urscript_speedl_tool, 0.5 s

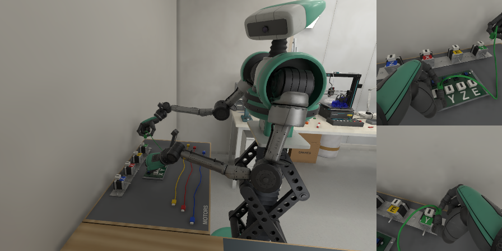R -239 479 1114, -5 80 -60, -100 0 9, 5, tips 17 33 106, 18 60 108, 6 45 64, -10 42 57, -22 41 52. L -135 513 861, 4 80 60, 100 2 -9, 5, tips 18 -33 106, 18 -59 108, 7 -45 63, -10 -42 56, -22 -42 51. Base. Camera 562, 1 34 94, 100 -2 0

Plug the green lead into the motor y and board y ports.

speedl(in_tool([0.001, 0.000, 0.002, 0.00, 0.00, 0.00]), a=5) # right
rq_move(255) # right
set_thumb([0.000, 0.000, 0.000]) # right
set_index([0.000, 0.000, 0.000]) # right
set_middle([0.000, 0.000, 0.000]) # right
set_ring([0.000, 0.000, 0.000]) # right
set_little([0.000, 0.000, 0.000]) # right
speedl(in_tool([0.000, -0.002, 0.003, 0.00, 0.00, 0.00]), a=5) # left
rq_move(255) # left
set_thumb([0.000, 0.000, 0.000]) # left
set_index([0.000, 0.000, 0.000]) # left
set_middle([0.000, 0.000, 0.000]) # left
set_ring([0.000, 0.000, 0.000]) # left
set_little([0.000, 0.000, 0.000]) # left
set_base([0.000, 0.000, 0.000])
